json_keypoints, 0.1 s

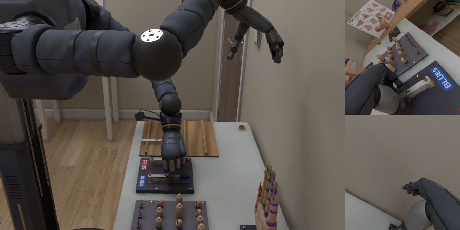R 608 -50 425, 0 0 -100, 100 0 0, 96, tips 15 -12 123, 21 106 124, 4 106 125, -13 107 122, -28 104 102. L 386 -53 34, 6 -9 -99, -8 99 -9, 2, tips 15 -34 124, 16 -58 126, 6 -44 72, -10 -40 64, -22 -39 58. Camera 449 -951 699, -5 89 -45, 100 6 0
{"right": {"points": [608.1, -50.4, 545.0, 550.0, -50.3, 425.1, 666.0, -50.4, 425.0], "thumb": [15.0, -12.0, 123.1], "index": [21.1, 105.6, 124.2], "middle": [4.0, 106.3, 125.3], "ring": [-12.5, 106.7, 121.6], "little": [-28.1, 104.3, 102.2]}, "left": {"points": [379.3, -42.2, 153.3, 385.3, -41.5, 32.9, 387.0, -63.6, 34.9], "thumb": [14.9, -33.7, 124.0], "index": [16.3, -58.0, 125.6], "middle": [6.3, -43.9, 71.8], "ring": [-10.3, -40.3, 63.7], "little": [-21.6, -39.2, 57.9]}}

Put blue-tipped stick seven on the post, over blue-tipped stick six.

{"right": {"points": [608.0, -50.1, 545.1, 549.9, -50.0, 425.1, 665.9, -50.2, 425.1]}, "left": {"points": [384.1, -41.5, 153.2, 385.9, -42.8, 32.8, 387.5, -62.7, 34.7], "thumb": [15.7, -36.1, 123.7], "index": [16.3, -57.0, 125.6], "middle": [6.3, -43.7, 72.5], "ring": [-10.5, -40.5, 63.4], "little": [-21.4, -39.2, 57.8]}}
